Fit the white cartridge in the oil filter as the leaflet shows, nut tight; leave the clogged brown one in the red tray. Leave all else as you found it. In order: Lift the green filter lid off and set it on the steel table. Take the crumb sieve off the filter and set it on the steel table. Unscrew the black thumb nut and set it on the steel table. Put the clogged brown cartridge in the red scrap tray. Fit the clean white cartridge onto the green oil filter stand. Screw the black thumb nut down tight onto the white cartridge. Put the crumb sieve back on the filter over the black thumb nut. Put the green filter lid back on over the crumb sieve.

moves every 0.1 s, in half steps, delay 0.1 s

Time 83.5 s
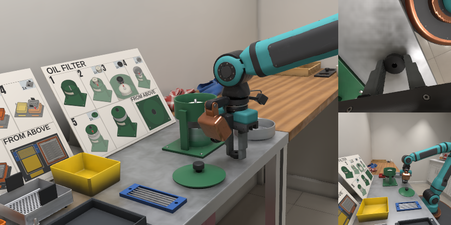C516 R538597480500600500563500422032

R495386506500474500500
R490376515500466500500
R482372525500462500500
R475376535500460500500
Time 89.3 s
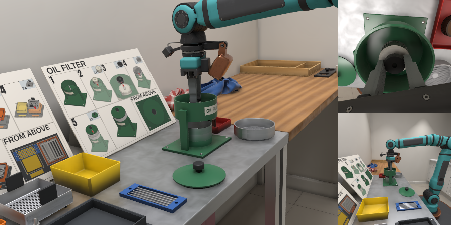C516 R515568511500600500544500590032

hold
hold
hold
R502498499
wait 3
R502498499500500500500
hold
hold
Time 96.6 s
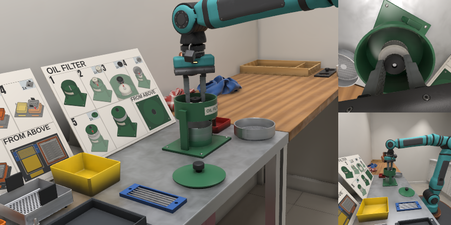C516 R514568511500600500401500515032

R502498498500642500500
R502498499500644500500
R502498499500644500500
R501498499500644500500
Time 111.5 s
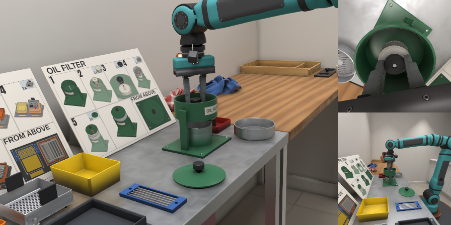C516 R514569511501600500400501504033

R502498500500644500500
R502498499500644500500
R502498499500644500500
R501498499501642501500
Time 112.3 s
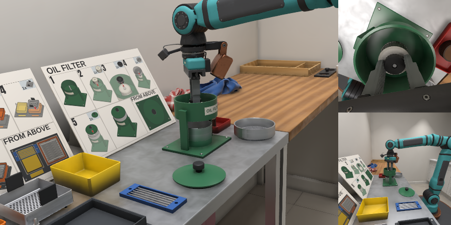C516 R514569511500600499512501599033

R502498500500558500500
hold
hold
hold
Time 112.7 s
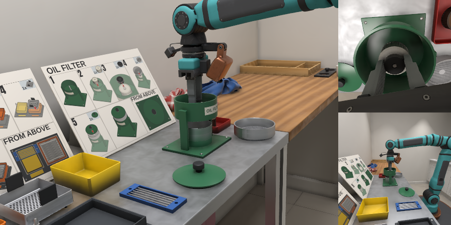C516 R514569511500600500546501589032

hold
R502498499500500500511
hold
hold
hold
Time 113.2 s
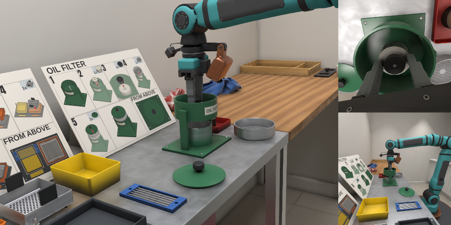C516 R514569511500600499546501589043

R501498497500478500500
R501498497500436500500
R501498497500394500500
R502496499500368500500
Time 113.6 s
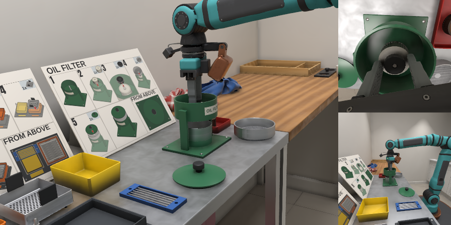C516 R514569511500600499519501598043

R502496500502360500500
R502498500502358500500
R500498498500358500500
R501498498500356500500
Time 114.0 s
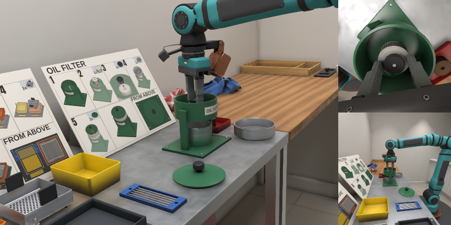C516 R514569511501600500434501575043

R501498498500356500500
R501498499501356501500
R502498499501358502500
R502498499500358500500
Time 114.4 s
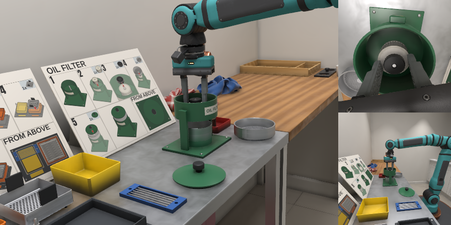C516 R514569511500600500401500512043

R502498498500358500500
R502498498500356500500
R502498499500356500500
R503498499500356500500
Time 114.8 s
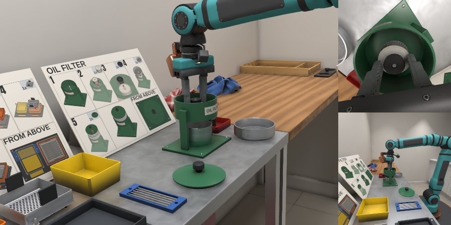C516 R514569511500600501431501427043

R501498498499358502500
R502498499498358501500
R502498499498358501500
R502498500500356500500
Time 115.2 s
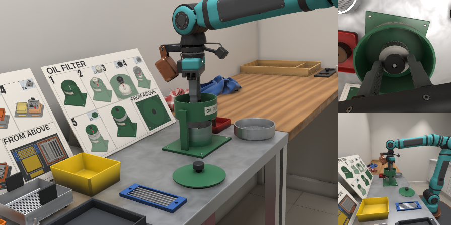C516 R515569511500600500507500400043

R500498500500356500500
R500498498500356500500
R501498498500358500500
R501498498500358500500
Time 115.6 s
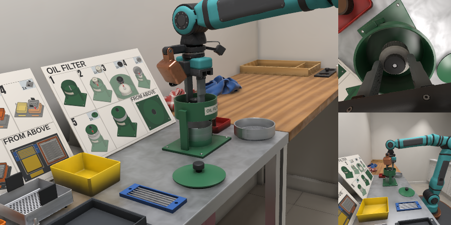C516 R514569511500600500572500430043

R501496499500358500500
R502498499500356500500
R502498499500356500500
R502498500500356500500
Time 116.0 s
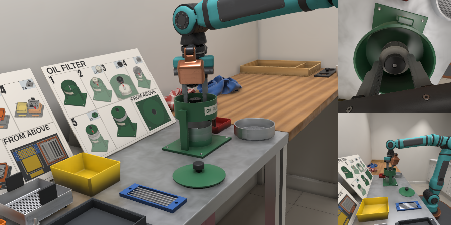C516 R514569511500600500600500505043

R500498498500378500500
R501498498500422500500
R501498498
hold
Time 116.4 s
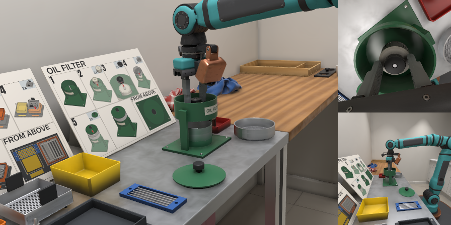C516 R514569511499600500583501556043

R503498499501498498460
R501498498500500500460
R501498498500500500460
hold
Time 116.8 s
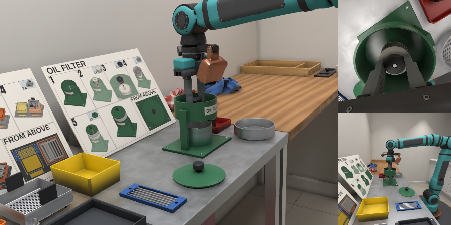C516 R514569511500600500582500557033

R501498498500522500500
R501498498500564500500
R501498498500606500500
R501498498500632500500
R501498498500642500500
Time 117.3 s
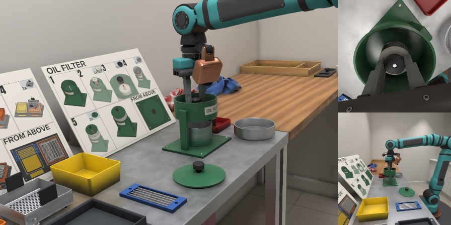C516 R514569511500600500598500522033

R500498498500644500500
R502498498500644500500
R502498499500644500500
R502498499500644500500
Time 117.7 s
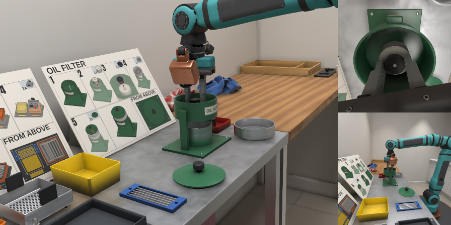C516 R514569511500600500582500443033

R502498499500644500500
R501498498500644500500
R501498498500644500500
R500498498500646500500
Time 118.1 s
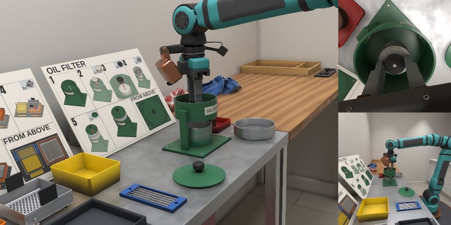C516 R514569511500600500503500400033

R500498498500646500500
R502498498500638500500
R502498499500626500500
R502498499500608500500
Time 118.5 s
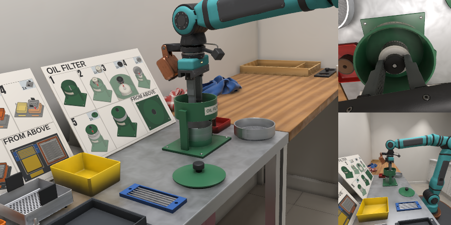C516 R514569511500600500437500423033

R501498499500594500500
R501498498500578500500
R501498498500564500500
R501498498500546500500
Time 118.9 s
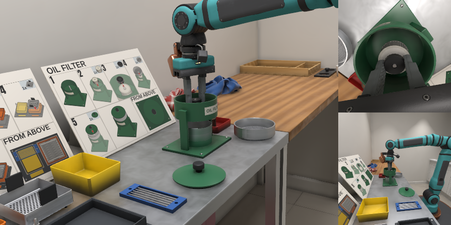C516 R514569511500600500407500464032

R501498498500528500500
hold
hold
hold
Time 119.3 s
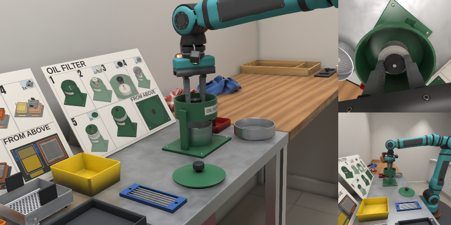C516 R514569511500600500402500478032

R500498498500504500522
hold
hold
hold
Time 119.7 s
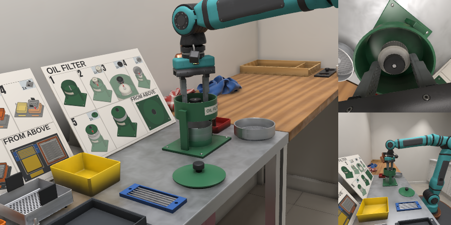C516 R514569511500600500402500479054

hold
hold
R502478498
R504458501
R511442504500496500500
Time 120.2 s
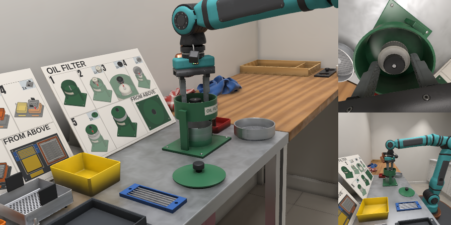C516 R514568511500600500402500480054

R524444511500492500486
R554456524500484500500
R583470539500476500500
R611486552500466500500
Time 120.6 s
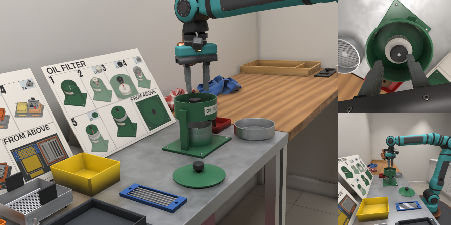C516 R521559515500600500404500472040

R623500558502460501500
R629512561502456501500
R631524560503454499500
R629538560501454498500
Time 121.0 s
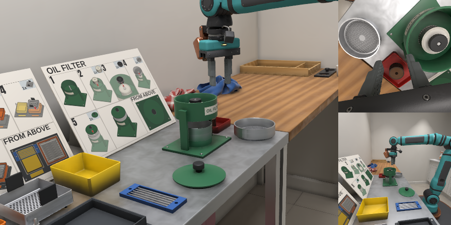C516 R539560523499600500412499453040

R624550557501454498500
R616568553501454498500
R604582549501456498500
R580592536501462498500
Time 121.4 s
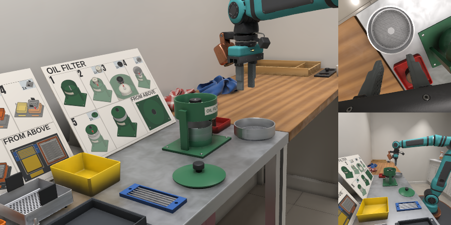C516 R561570534499600500429499430040

R557592525501468499500
R533576513501478499500
R517554504502486499500
R507530500
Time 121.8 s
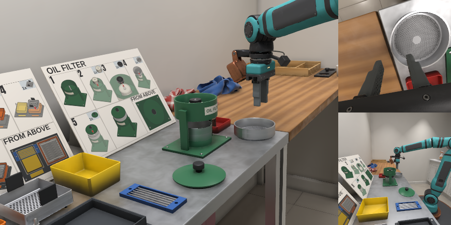C516 R568584538500600500440499420040

hold
hold
hold
hold
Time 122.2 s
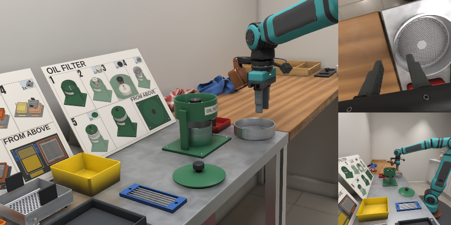C516 R569586537500600500441500419040

R500514500
R500530500
R500546500
R500548497
R500544497
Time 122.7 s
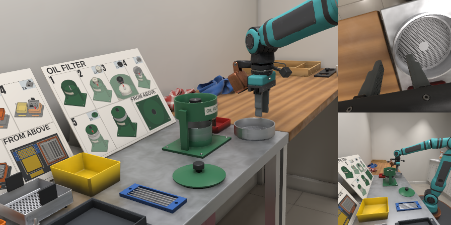C516 R569591538500600500441500419040

R500534497
R502522499
hold
hold
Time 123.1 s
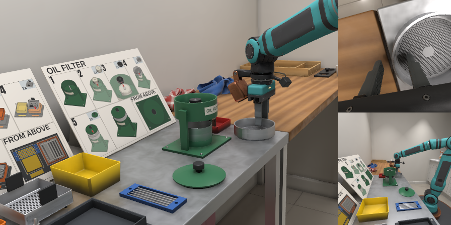C516 R569597538500600500441500419040

R500498497500500500460
hold
hold
hold
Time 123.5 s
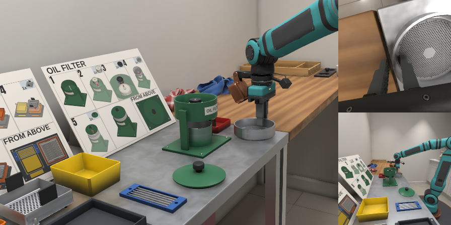C516 R569597538500600500441500419005

hold
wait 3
R502476499
R500452500
R499416498
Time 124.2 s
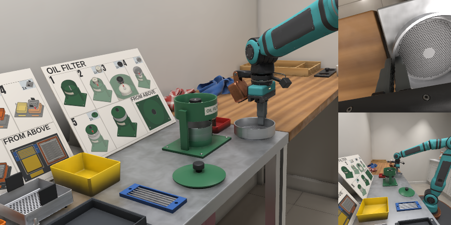C516 R569594538500600500441500419005

R495390496
R488368494
R479360491
R463360487
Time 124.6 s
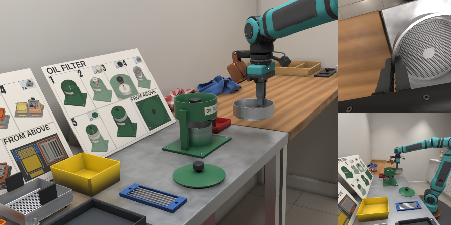C516 R567575537500600500441500419005

R450368482
R434392477
R420420472
R399454467
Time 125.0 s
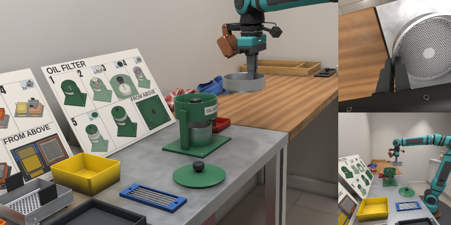C516 R557556534500600500441501419005

R384480463
R371498458
R368510458
R381518458
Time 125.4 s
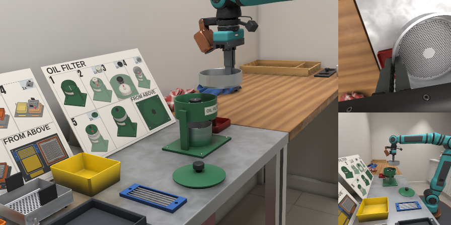C516 R537554528501600500441501419005

R401524466
R436526477
R466524488
R488516494
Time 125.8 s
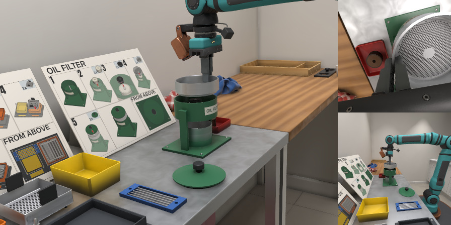C516 R524558524500600500441500419005

hold
hold
R502500499
hold
hold
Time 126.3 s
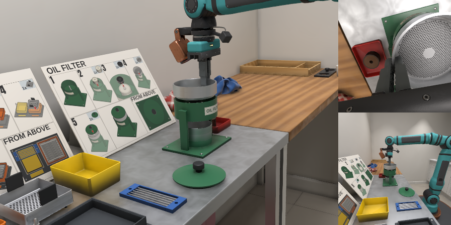C516 R523559523500600500441500419005

hold
hold
R500502497
R500506497
R500510497
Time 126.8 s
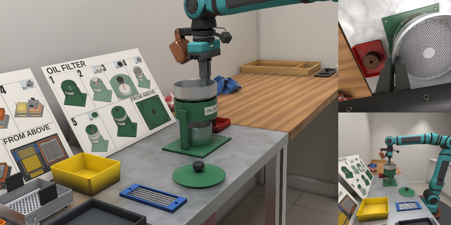C516 R523560523500600500441500419005

R502510499
R502510499
R502510499
hold
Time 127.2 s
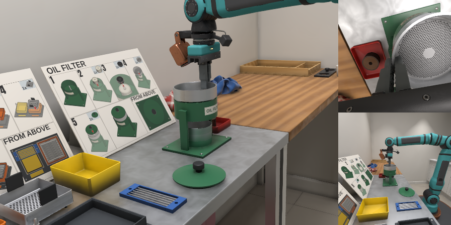C516 R523562523500600500441500419005

hold
hold
R500500497500498500527
hold
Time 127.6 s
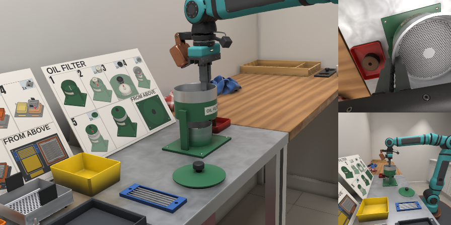C516 R523563523500600500441500419020

hold
R502498499
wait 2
R502478499
R500458497
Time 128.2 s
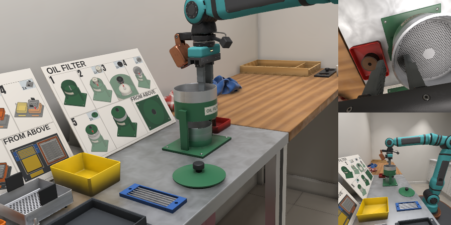C516 R523562523500600500442500419032

R500446486
R497450468500500500532
R491460435
R485468403
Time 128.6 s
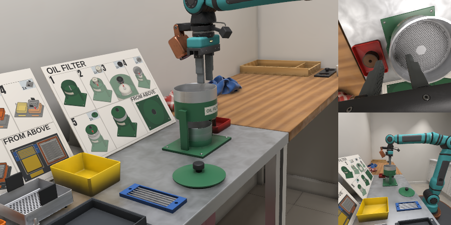C516 R522554519500600500442500419059

R479478375
R477486361
R477494354
R477500354
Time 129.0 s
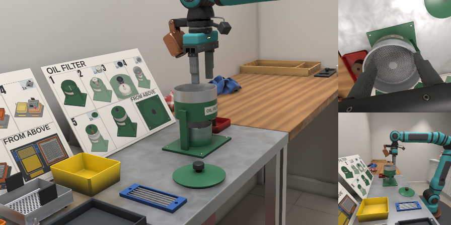C516 R519552498500600500442501419064

R477510354
R476522357
R478544363
R480566372
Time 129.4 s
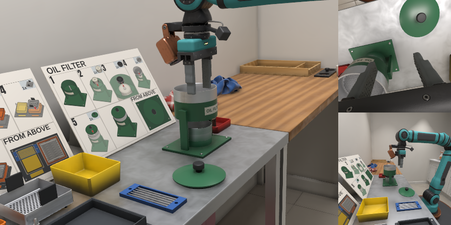C516 R514556472500600501442501419064

R483590390
R487608409
R491612435
R494608457
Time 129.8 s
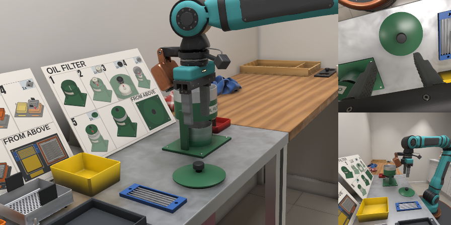C516 R512574457501600500442501419064

R498584477
R499560488
R501532494
hold
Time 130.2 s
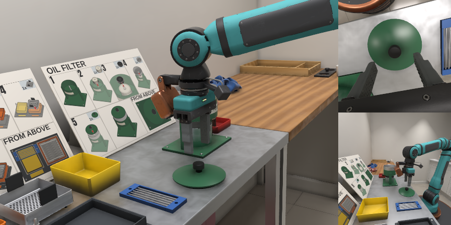C516 R511583455500600500442500419064

hold
hold
hold
R502514499
R502530499
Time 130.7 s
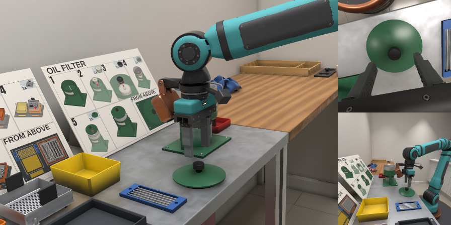C516 R511585455500600500442500419064

R502546499
R503550500
R503544500
R502534499
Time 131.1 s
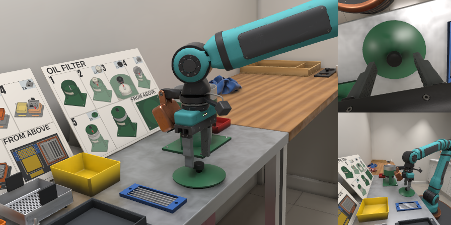C516 R511593455500600500442500419064

R502522499
hold
hold
R502498499501500502460
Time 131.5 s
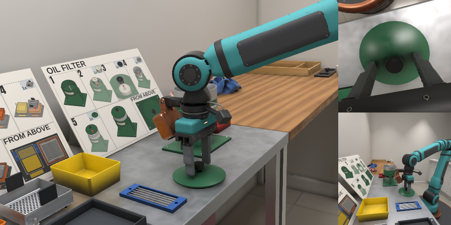C516 R511595455500600500442500419064

R502498499501500502460
R502498499500500500460
R500498500500500500462
hold
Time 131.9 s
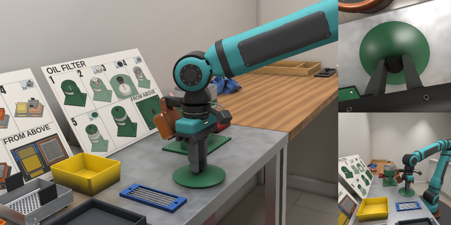C516 R511595455500600500442500419027

hold
R502498499
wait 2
R502478499
R503456500
R501422502
